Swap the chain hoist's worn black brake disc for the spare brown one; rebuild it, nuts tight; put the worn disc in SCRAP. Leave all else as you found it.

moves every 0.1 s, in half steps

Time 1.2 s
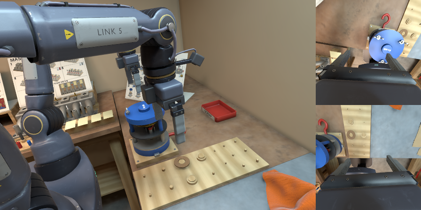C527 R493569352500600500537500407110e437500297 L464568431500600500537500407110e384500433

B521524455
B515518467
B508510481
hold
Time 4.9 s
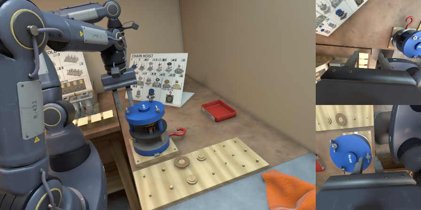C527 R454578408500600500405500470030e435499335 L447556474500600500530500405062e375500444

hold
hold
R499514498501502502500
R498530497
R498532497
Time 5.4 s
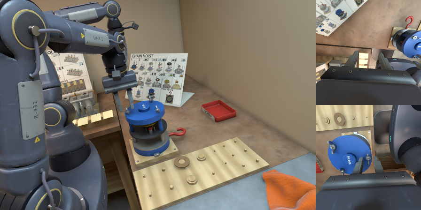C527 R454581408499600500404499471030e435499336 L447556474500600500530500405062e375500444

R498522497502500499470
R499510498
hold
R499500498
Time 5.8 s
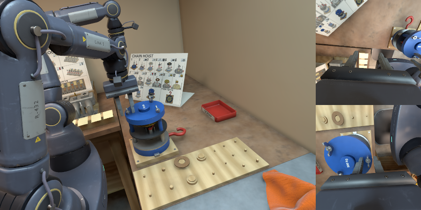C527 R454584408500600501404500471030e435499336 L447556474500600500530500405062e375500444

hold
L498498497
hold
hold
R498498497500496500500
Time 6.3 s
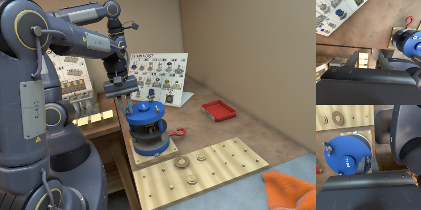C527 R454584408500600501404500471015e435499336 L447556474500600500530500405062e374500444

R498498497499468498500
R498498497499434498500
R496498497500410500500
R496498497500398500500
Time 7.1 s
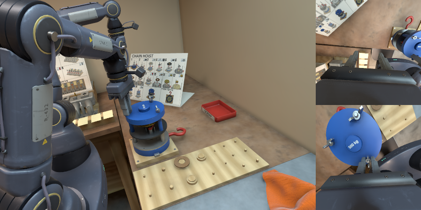C527 R454584408500600500476500403023e441501335 L447556474500600500530500405062e374500444

hold
hold
hold
R495498496
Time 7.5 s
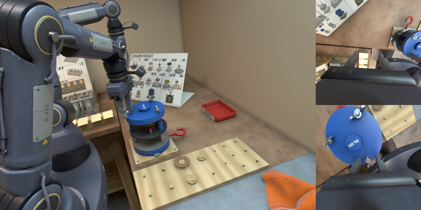C527 R454584408500600500478500403046e442501335 L447556474500600500530500405062e374500444

R477498488
R458498478
R461498463
R480498452
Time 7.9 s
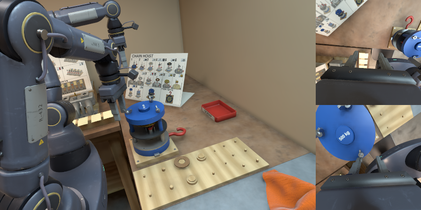C527 R448584404500600500477500403046e439499330 L447556474500600500530500405062e374500444

R514498451
R544498459
R556500489
R554500518
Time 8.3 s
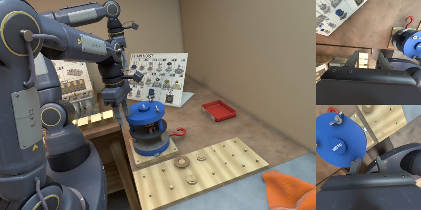C527 R455584397500600500478500402046e439499325 L447556474500600500530500405062e374500444

R519498542
R484498548
R453498531
R435498507
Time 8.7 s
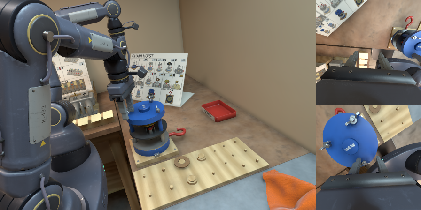C527 R454584405500600499477499403046e441500332 L448556474500600500530500405062e374500444

R445498476
R474498453
R515498450
R547498462
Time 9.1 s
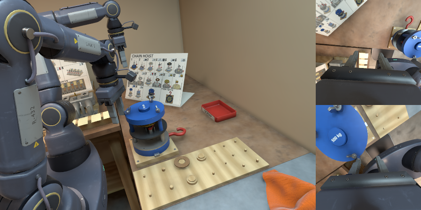C527 R449584399500600500478500403046e438499326 L447556474500600500530500405062e374500444

R556500494
R548500521
R515498542
R478498547
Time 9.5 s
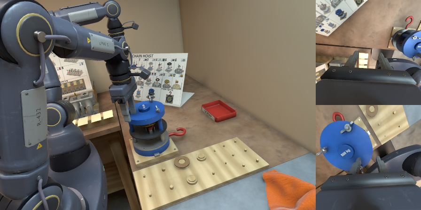C527 R458584402499600499478499403045e441500330 L447556474500600500530500405062e375500444

R449498528
R433498503
R449498474
R479498450
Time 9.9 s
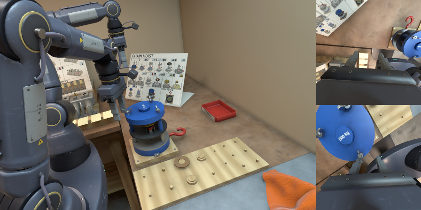C527 R448584404500600500477500403046e438499330 L447556474500600500530500405062e374500444

R520498450
R548498464
R555498496
R544500526
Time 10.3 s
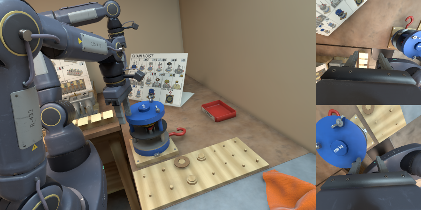C527 R456583398500600500478500403045e439499326 L447556474500600500530500405062e374500444

R508500543
R474498544e508506535
R448498527
R434498501
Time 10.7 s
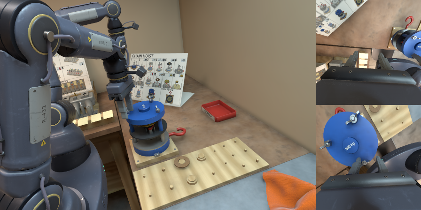C527 R454584406500600499477499403046e441500332 L448556474500600500530500405062e374500444

R449498471
R480498449
R523498451
R552498466
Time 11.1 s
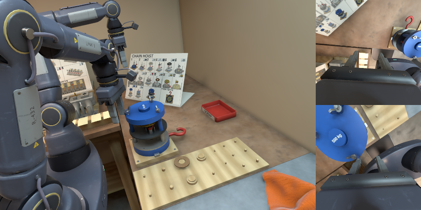C527 R450583398500600500478500403046e438499325 L447556474500600500530500405062e374500444

R556498498
R543500527
R507500544
R473498545
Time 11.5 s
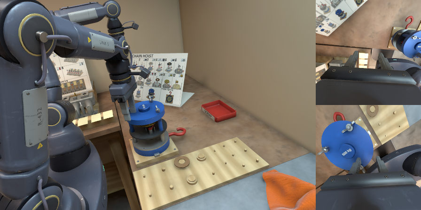C527 R458583402500600500478499403045e442500330 L447556474500600500530500405062e375500444

R452498529
R443498509
R456498491 L496498497
R476498486
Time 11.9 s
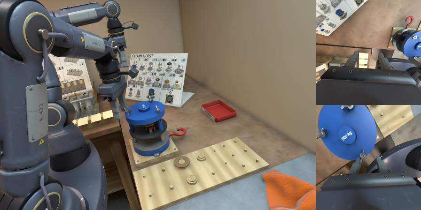C527 R448583406500600500477500403046e439500332 L447556474500600500530500405062e374500444

R500500500
R519498517
R516498516
hold
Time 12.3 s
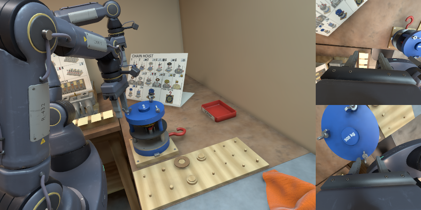C527 R450583408500600500477500403046e440500334 L447556474500600500530500405062e374500444

hold
hold
R515500498
R528498500502500499460
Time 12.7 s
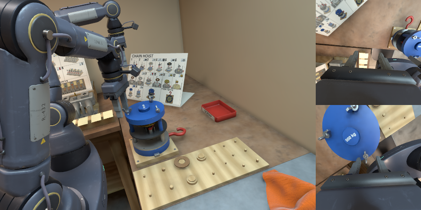C527 R451583408500600500478500403046e440500334 L447556474500600500530500405062e374500444

R521498500500500500460
R506498499500500500460
R499500498
R499500498500500500466
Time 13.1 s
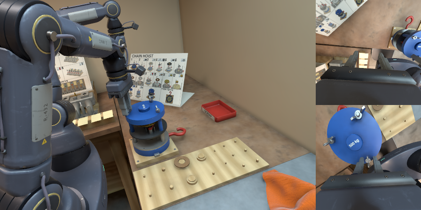C527 R454583408500600500478500403020e441501335 L447556474500600500530500405062e374500444

hold
hold
hold
R498500497502498499500
R498498497500484500500
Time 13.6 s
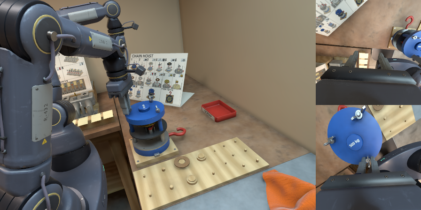C527 R454583408500600500478500402015e441501334 L447556474500600500530500405062e374500444

R498494497500466500500
R499480494500440500500
R499470487500426500500
R508476454500450500500
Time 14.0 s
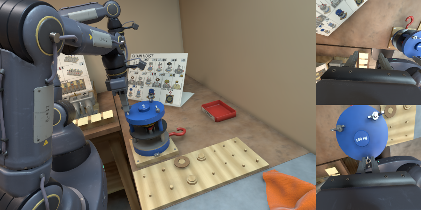C527 R454580408500600500518500402015e443501332 L447556474500600500530500405062e374500444

R515486420
R518510405500496500500
R519534407
R520550413
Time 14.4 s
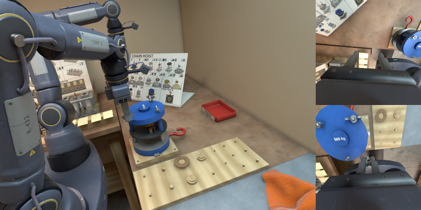C527 R459582389500600501527501404015e440499317 L447556474500600500530500405062e374500444

R518558414500498500500
R516564422
R513572429499498498500
R511580439
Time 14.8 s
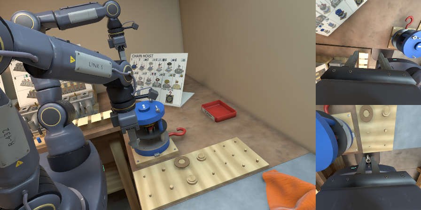C527 R463596372500600500528500404015e437499309 L447556474500600500530500405062e374500444

R511588446500498500500
R508592457
R505594468500498500500
R502582483
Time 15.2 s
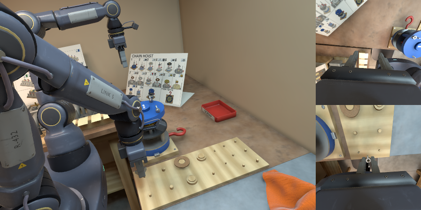C527 R465617363499600500530500404015e445501313 L447556474500600500530500405062e374500444

R501566493
R498544497
R499524498e520510514
R497512499e512506505
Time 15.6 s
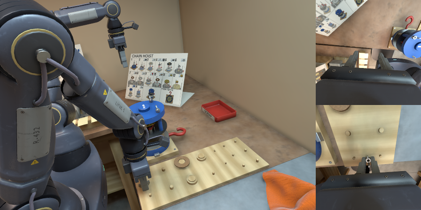C527 R465628362500600500530500405015e452504319 L447556474500600500530500405062e374500444

hold
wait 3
R499500498500500500515
hold
hold
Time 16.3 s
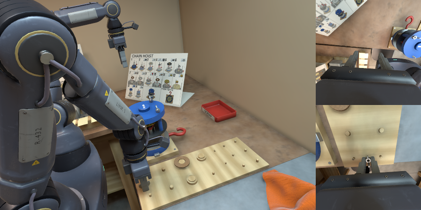C527 R465628362500600500530500405017e452505319 L447556474500600500530500405062e374500444

hold
hold
hold
R497490499
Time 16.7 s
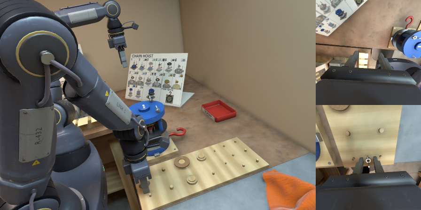C527 R465628362500600500530500405030e453505320 L447556474500600500530500405062e374500444

R497472499
R498446501500506500500
R500420504500518500500
R502404512500530500500
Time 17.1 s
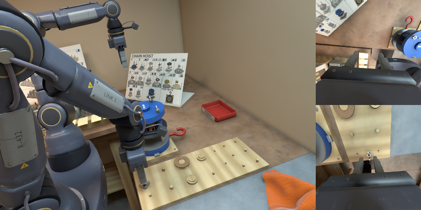C527 R465614363500600500521500402030e445502312 L447556474500600500530500405062e374500444

R504396523500540500500
R504402535500548500500
R506408547500554500500
R508414560500556500500
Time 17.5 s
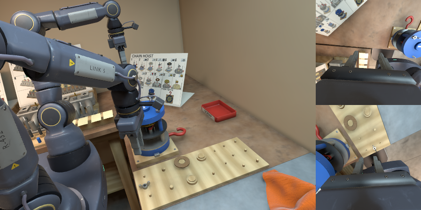C527 R467593371500600500484500401030e436499308 L447556474500600500530500405062e374500444

R511420572500560500500
R512432578501562502500
R514440586501562502500
R513452589500560500500
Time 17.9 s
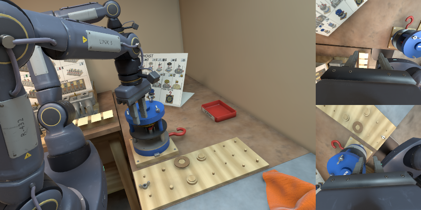C527 R470579389500600500442500418030e439499317 L447556474500600500530500405062e374500444

R516460597500560500500
R515470600500558500500
R515480600500554500500
R515492600502548499500
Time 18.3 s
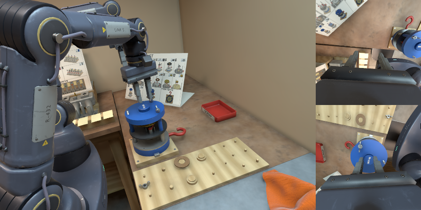C527 R473573411499600500413499450030e444502337 L447556474500600500530500405062e374500444

R516506597501542497500
R513516580502532499500
R508526551502522499500
R503522521502510499500
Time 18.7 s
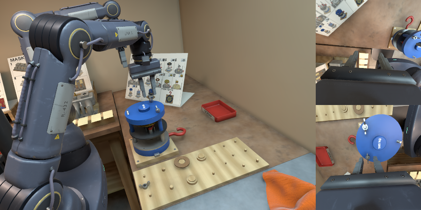C527 R475578427500600500405500470030e446509354 L447556474500600500530500405062e374500444

R500508504
hold
R500498496500500500500
hold
R499500498
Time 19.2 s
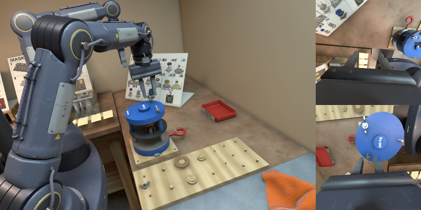C527 R475578427500600500405500470030e446509355 L447556474500600500530500405062e374500444

hold
hold
hold
R499512498
R498526501500502500500
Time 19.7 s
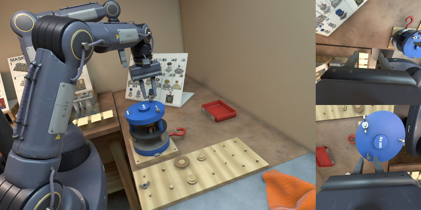C527 R475580427500600500405500470030e446510355 L447556474500600500530500405062e374500444

R498530501
R499522498500502500470
R498510497
R498502497502500499500
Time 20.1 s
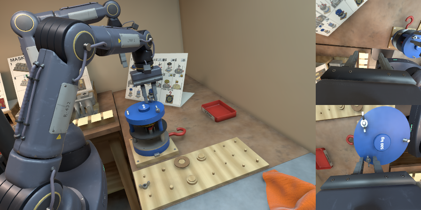C527 R475584427500600500404500471020e446510356 L447556474500600500530500405062e374500444

hold
hold
hold
R499498498500494500500
R499498498500466500500
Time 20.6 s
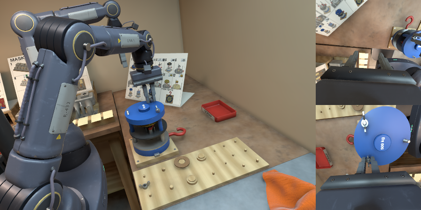C527 R475584427500600500406500467015e446510356 L447556474500600500530500405062e374500444

R499498498500434500500e523508492
R499498498500410500500
R499498498500398500500
R499498498500402500500
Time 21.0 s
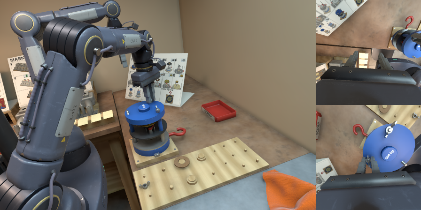C527 R475584427500600500448500415015e451512354 L447556474500600500530500405062e374500444

R499498498500414500531
R499498498500448500500
hold
R499498498500498500500
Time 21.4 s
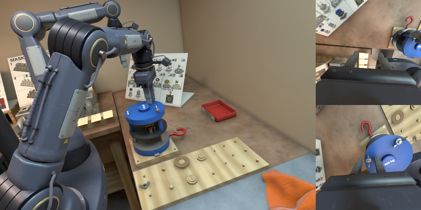C527 R475584428500600500477500403043e454513353 L447556474500600500530500405062e374500444

hold
hold
R503500498
R522500506
R539498517
